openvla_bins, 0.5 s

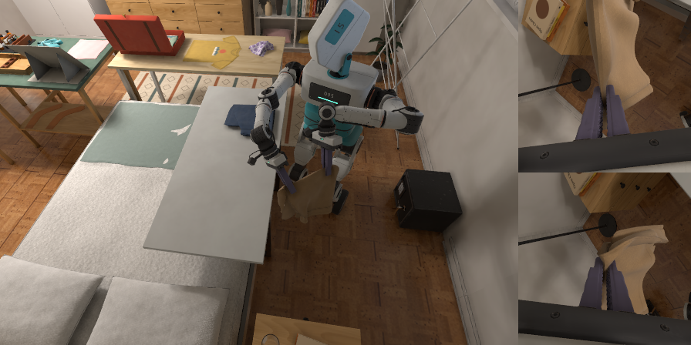R 131 70 1138, 49 82 30, -31 -16 94, 7. L 283 -3 1183, 10 89 44, -47 -35 81, 7. Base. Camera 2039, -4 -60 -80

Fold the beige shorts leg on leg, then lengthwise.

129 128 128 128 128 128 11 128 128 128 128 128 128 11 65 118 189
